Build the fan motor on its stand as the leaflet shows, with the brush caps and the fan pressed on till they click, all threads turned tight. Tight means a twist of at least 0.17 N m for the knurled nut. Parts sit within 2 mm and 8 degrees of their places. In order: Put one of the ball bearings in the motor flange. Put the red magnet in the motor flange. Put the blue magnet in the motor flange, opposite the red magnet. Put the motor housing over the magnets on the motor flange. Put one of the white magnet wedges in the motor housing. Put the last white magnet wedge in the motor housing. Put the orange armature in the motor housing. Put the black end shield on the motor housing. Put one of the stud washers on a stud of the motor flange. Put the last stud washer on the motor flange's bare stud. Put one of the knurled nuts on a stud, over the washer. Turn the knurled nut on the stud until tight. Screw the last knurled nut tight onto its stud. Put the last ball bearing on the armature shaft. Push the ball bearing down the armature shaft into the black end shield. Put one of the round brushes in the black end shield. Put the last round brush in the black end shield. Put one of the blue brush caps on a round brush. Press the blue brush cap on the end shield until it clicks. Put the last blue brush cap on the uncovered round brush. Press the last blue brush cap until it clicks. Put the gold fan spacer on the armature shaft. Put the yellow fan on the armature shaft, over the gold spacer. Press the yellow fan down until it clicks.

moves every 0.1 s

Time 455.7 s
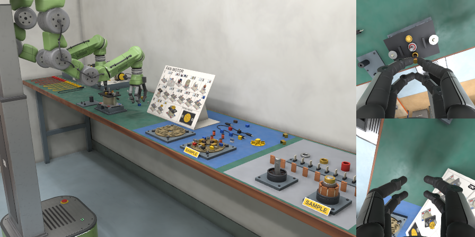C518 R443638753500600500541500591034t519475646i518525646m482525647r482475647e386593703 L386626792500600501530501405004t519509647i518489646m482493646r482504646e315580764

hold
hold
L499504500
L499508500
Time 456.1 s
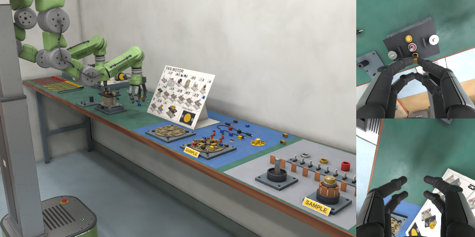C518 R443638753500600500541500591034t519475646i518525646m482525647r482475647e386593703 L386627792500600501530500405004t519509647i518489646m482493646r482504646e315581764

L499507500
L499504499
L499503499
hold
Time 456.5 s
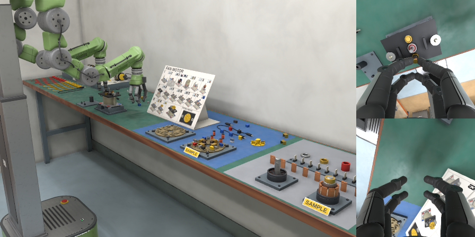C518 R443638753500600500541500591034t519475646i518525646m482525647r482475647e386593703 L386630792500600500530500405004t519509647i518489646m482493646r482504646e315582764

L499501500
hold
hold
hold
L499503499
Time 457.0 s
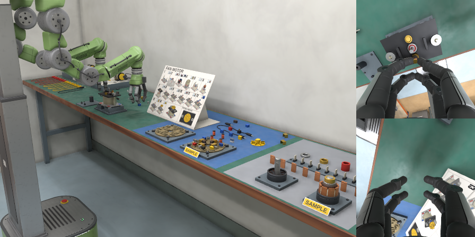C518 R443638753500600500541500591034t519475646i518525646m482525647r482475647e386593703 L385630792500600501530500405004t519509647i518489646m482493646r482504646e315582764

L499507499
L499508499
L499507500
hold
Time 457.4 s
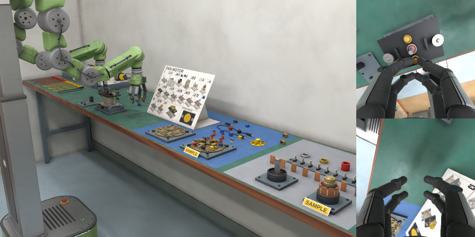C518 R443638753500600500541500591034t519475646i518525646m482525647r482475647e386593703 L385634792500600500530500405004t519509647i518489646m482493646r482504646e314584764

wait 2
Lt500493497i500511496m500509496r500491496
Lt500501500i500501500m500501500r500499500
Li500499500m500499500r500501500
Lt500501500i500498500m500499500r500501500
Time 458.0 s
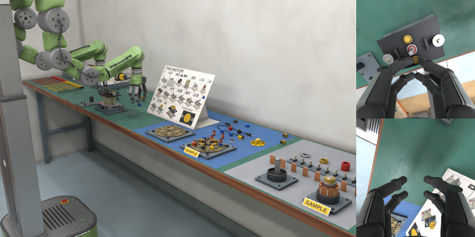C518 R443638753500600500541500591034t519475646i518525646m482525647r482475647e386593703 L385634792500600501530500405008t519511647i518487647m482492646r482506646e314584764

Lt500501499i500498499m500498499r500502499
Lt500502499i500498499m500498499r500502499
Lt500505500i500495500m500494500r500508500
Lt500504500i500496500m500494501r500508501
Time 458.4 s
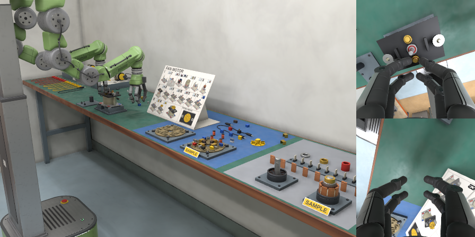C518 R443638753500600500541500591034t519475646i518525646m482525647r482475647e386593703 L385634792500600501530500405015t519515647i518484646m482488646r482511646e314584764

Li500499500m500495501r500507501
Li500501500
hold
hold
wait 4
